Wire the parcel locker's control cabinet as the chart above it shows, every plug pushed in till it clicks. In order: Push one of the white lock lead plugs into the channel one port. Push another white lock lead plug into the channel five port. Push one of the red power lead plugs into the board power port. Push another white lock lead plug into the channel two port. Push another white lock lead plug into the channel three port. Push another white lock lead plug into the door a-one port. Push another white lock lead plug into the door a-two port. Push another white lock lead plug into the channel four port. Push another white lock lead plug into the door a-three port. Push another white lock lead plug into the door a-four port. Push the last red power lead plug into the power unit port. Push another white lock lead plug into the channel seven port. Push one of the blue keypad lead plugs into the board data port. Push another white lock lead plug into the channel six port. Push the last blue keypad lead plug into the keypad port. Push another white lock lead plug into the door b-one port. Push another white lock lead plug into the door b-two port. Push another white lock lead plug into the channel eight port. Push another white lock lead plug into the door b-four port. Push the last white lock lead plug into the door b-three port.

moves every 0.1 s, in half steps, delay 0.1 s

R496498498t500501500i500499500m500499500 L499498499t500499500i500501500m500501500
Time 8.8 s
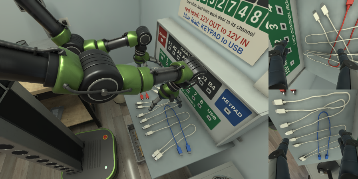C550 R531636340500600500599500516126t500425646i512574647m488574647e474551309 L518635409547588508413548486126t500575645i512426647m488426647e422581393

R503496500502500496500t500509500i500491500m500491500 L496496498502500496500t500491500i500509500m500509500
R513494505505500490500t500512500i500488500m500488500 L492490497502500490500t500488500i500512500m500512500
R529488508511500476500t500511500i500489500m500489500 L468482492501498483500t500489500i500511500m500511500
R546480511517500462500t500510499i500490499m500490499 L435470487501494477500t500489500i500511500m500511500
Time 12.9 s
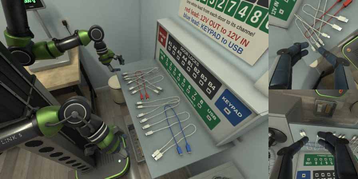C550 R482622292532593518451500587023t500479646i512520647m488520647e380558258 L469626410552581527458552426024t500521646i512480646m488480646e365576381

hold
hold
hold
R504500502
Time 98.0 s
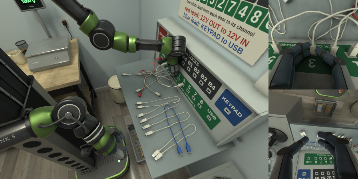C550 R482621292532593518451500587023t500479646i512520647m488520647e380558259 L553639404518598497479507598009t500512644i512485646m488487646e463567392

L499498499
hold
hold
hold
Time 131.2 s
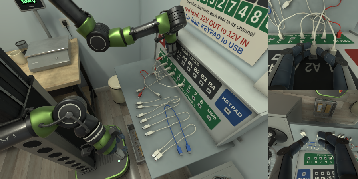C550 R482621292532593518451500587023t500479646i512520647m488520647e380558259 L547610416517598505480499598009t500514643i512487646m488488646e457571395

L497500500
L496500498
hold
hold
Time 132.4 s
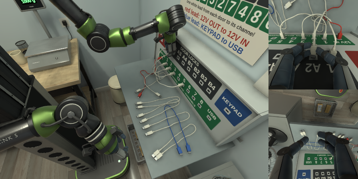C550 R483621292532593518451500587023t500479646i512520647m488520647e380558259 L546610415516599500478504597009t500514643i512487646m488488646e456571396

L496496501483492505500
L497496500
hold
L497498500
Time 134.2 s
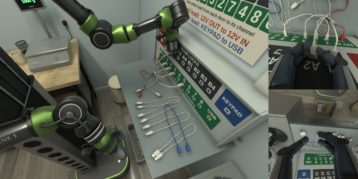C550 R482621292532593518451500587023t500479646i512520647m488520647e380558259 L548610416515599494474510596009t500514643i512487646m488488646e460569397

L513500505
L520500506
L528500509
L532500511
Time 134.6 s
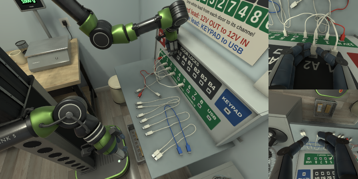C550 R482621292532593518451500587023t500479646i512520647m488520647e380558259 L548610416515599494474510596009t500514643i512487646m488488646e460568397

L532500511
L529500511
L518500508500500500500
L507500504
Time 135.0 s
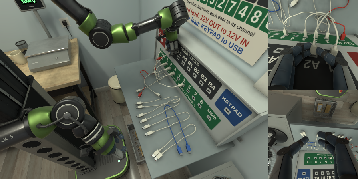C550 R481621292532593518451500587023t500479646i512520647m488520647e380558259 L549609416517598495474510596009t500514643i512487646m488488646e460568397

L506500503
L506500503
hold
hold
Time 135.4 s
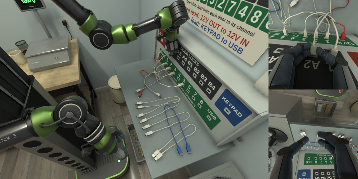C550 R482621292532593518451500587023t500479646i512520647m488520647e380558259 L548610416517598495475510596009t500514643i512487646m488488646e459569397

hold
L504498502t500479490i500517493m500517492
L500498500t500493497i500506498m500506498
L496498498502500496500t500501500i500499500m500499500
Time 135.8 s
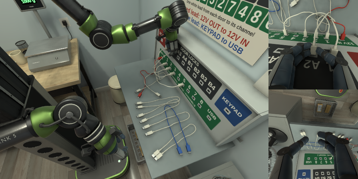C550 R482621292532593518451500587023t500479646i512520647m488520647e380558259 L548609416517598494474510596010t500515644i512487646m488488646e459569397

L490498498503500492500t500502500i500498500m500498500
L490498498503500492500
hold
hold
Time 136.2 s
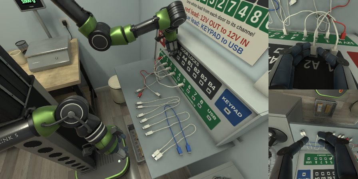C550 R483621292532593518451500587023t500479646i512520647m488520647e380558259 L548609416520598496475509596015t500517644i512485646m488486646e457571397

hold
hold
hold
Lt500504502i500502501m500504501
Li500503501m500504500
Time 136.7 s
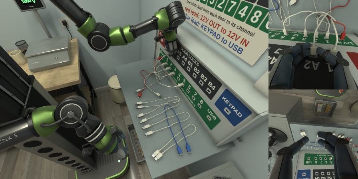C550 R483621292532593518451500587023t500479646i512520647m488520647e380558259 L548609416521598496475509596015t500518644i512485646m488486647e456571397

Li500504501m500505500
Li500505500m500500499
Li500506500
L499500501i500506500
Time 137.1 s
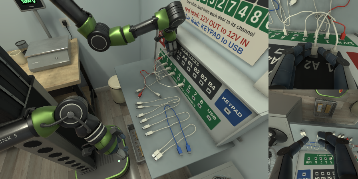C550 R483621292532593518451500587023t500479646i512520647m488520647e380558259 L547609416521598496475509596015t500521646i512489647m488487647e456571397

Lt500493498i500505498m500506498
Lt500482492i500513493m500515494
Lt500472486i500521488m500522490
Lt500471485i500523487m500523489
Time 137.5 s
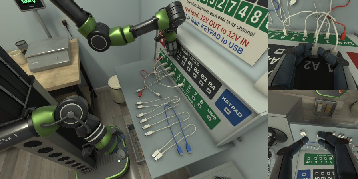C550 R483621292532593518451500587023t500479646i512520647m488520647e380558259 L548609416521598496475509596010t500518644i512491646m488490646e456571397

hold
Lt500473486
hold
L499498501
hold
L506498503
L511498506
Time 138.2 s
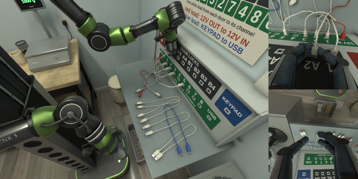C550 R483621292532593518451500587023t500479646i512520647m488520647e380558259 L548609416521598496475509596009t500517644i512491646m488490646e456571397

L518498508
L524498511
L524498511
L520498509
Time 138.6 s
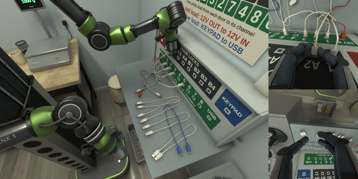C550 R482621292532593518451500587023t500479646i512520647m488520647e380558259 L548609416520598496475509596009t500517644i512491646m488490646e458570397

L510498505502500496500
L500498503
L499498501
hold
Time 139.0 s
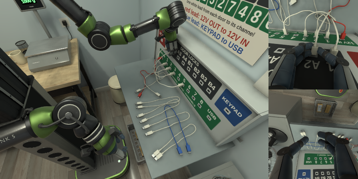C550 R482621292532593518451500587023t500479646i512520647m488520647e380558259 L548609416520598496475509596009t500517644i512491646m488490646e457570397

L500498503
L500498503
hold
hold
L499500501t500479490i500517492m500517492
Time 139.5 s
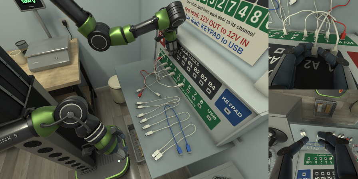C550 R483621292532593518451500587023t500479646i512520647m488520647e380558259 L548609416521598496475509596009t500517644i512491646m488490646e457571397

L496500498t500493498i500506498m500506498
L492500497501502501500t500501500i500499500m500499500
L489500497504504504500t500502500i500498500m500498500
L489500497504506504500t500502500m500498500
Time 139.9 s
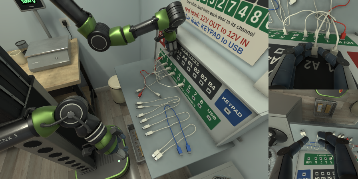C550 R483621292532593518451500587023t500479646i512520647m488520647e380558259 L548609416521598496475509596013t500519644i512490647m488488646e456571397

hold
hold
hold
hold
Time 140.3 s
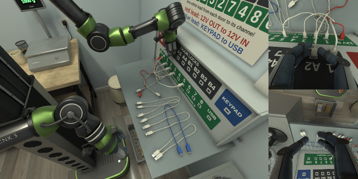C550 R483621292532593518451500587023t500479646i512520647m488520647e380558259 L547609415519598497477507597015t500520644i512489646m488487646e456572396

hold
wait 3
L499498499
hold
hold
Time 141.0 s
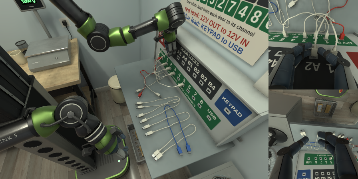C550 R483621292532593518451500587023t500479646i512520647m488520647e380558259 L547610415519598497477507597015t500520644i512489646m488487646e456572396

hold
Lt500498501i500504500m500503500
L499498501m500504500
Lt500502501i500505500
Li500499500m500504500
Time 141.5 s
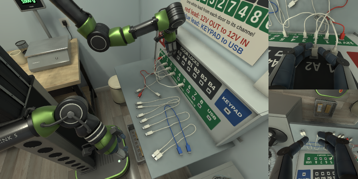C550 R483621292532593518451500587023t500479646i512520647m488520647e380558259 L547609415519598497477507597013t500520645i512490647m488489646e456571396

Lt500489496i500508496m500507497
Lt500476490i500517492m500515493
Lt500469483i500524487m500522487
Lt500471485m500522488
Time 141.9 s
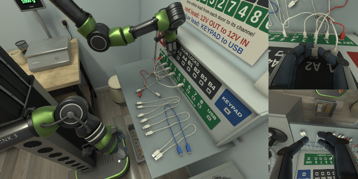C550 R483621292532593518451500587023t500479646i512520647m488520647e380558259 L547610415519598497477507597009t500517644i512492646m488491646e456571396

Lm500523488
Lt500474486i500524487m500523487
L501498501500498500500t500474487
L504498502498496504500
L507496502498492507500
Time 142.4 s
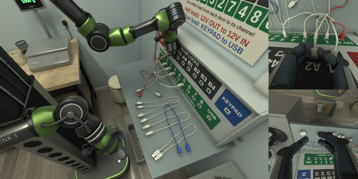C550 R483621292532593518451500587023t500479646i512520647m488520647e380558259 L547610415519598497477507597008t500517644i512492646m488491646e456571396

L513496505
L517496506
L524496508499498501500
L527498511
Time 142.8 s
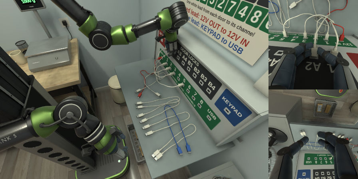C550 R482621292532593518451500587023t500479646i512520647m488520647e380558259 L547609415515599497474507596008t500517644i512492646m488491646e459569396

L527498511
Lt500473486i500523488m500522489
L510498505
L500498503
